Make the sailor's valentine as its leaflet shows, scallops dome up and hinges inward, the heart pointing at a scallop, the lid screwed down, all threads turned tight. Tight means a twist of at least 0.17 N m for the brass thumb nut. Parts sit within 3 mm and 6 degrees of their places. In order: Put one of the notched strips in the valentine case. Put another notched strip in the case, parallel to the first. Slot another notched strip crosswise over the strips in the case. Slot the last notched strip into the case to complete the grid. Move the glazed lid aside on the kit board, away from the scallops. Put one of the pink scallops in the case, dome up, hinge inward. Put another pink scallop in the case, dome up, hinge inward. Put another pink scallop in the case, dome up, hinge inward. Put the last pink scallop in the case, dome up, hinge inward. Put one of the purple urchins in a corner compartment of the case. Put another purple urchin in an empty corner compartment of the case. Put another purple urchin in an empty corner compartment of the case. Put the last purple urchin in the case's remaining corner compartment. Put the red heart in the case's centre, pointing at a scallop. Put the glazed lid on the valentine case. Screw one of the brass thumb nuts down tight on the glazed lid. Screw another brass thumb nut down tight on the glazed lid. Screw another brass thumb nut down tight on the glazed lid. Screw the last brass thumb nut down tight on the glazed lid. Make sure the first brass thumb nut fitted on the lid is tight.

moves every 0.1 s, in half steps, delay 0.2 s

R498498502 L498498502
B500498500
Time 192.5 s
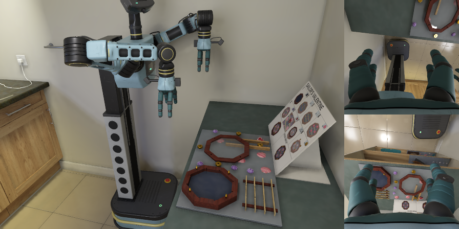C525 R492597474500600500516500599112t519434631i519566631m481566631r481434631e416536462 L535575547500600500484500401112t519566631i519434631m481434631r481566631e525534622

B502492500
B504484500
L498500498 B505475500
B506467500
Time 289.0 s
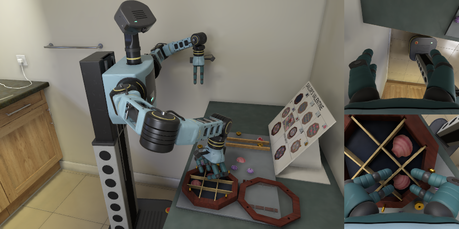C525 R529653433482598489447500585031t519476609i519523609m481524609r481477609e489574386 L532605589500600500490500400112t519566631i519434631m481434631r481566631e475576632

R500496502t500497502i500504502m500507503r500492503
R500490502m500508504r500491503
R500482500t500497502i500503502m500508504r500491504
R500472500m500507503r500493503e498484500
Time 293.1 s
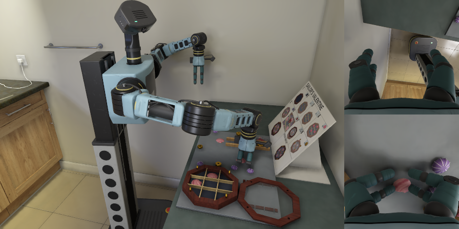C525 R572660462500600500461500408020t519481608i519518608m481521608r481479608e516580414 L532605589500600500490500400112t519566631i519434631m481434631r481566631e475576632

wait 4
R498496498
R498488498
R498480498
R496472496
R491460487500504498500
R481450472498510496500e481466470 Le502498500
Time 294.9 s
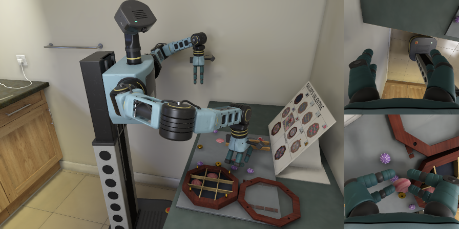C525 R558646438509599493435501424018t519482607i519517607m481521609r481479609e498571393 L532605589500600500491500400112t519566631i519434631m481434631r481566631e475576632

R444516417489532495500
R458520440492524497500
R476518464
hold
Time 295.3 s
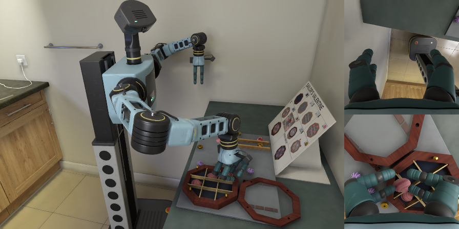C525 R547647419511598486418501443018t519482607i519517607m481520609r481479609e482573383 L532605589500600500491500400112t519566631i519434631m481434631r481566631e475576632

R496502496498502500500
hold
hold
hold
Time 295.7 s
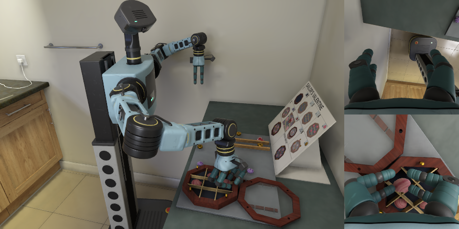C525 R545649415511598483415500448018t519482607i519517607m481521609r481479609e478574382 L532605589500600500491500400112t519566631i519434631m481434631r481566631e475576632

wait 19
R500510500500502500500e508496503
R500518502e513496505
R500522502500502500500
R500520502500502500500
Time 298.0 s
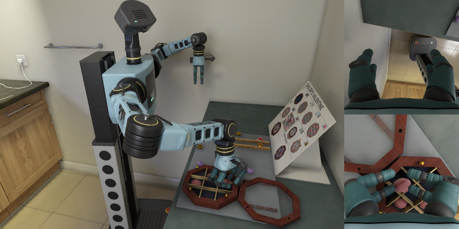C525 R545650415511598482415500448018t519482607i519517607m481521609r481479609e479574382 L532605589500600500490500400112t519566631i519434631m481434631r481566631e475576632

R498514500
R498510500
hold
hold
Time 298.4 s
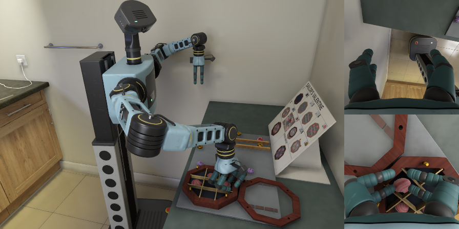C525 R545653415510598482414500449018t519482607i519517607m481521609r481479609e481574382 L532605589500600500490500400112t519566631i519434631m481434631r481566631e475576632

hold
hold
hold
R498498500
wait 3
Rm500496498
Rt500498501i500503501m500499499r500501499
Rt500496501i500506502m500502500r500498500
Rt500495502i500507502m500503501r500497501
Rt500496501
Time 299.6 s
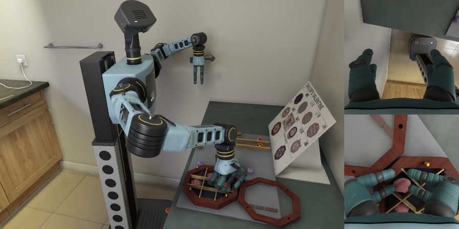C525 R545654415511598482414500449021t519481608i519518607m481521609r481479609e481574382 L532605589500600500490500400112t519566631i519434631m481434631r481566631e475576632

hold
Ri500501500m500501500r500499500
hold
Rr500499500
hold
Rr500499500
hold
R498496500t500497502i500503502m500503502r500494503
R498490500
